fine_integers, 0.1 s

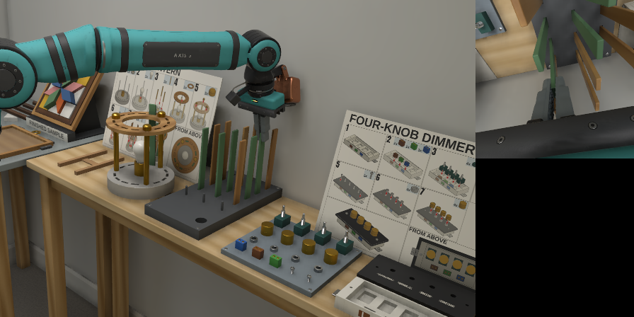R 764 -514 187, 22 -4 -98, 17 98 0, 5. Camera -409 -1043 619, 83 42 -36, 47 -88 7
76426,-51428,18670,2533,29085,-258,492

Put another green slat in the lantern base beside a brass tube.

76467,-51410,19584,2533,29085,-237,0
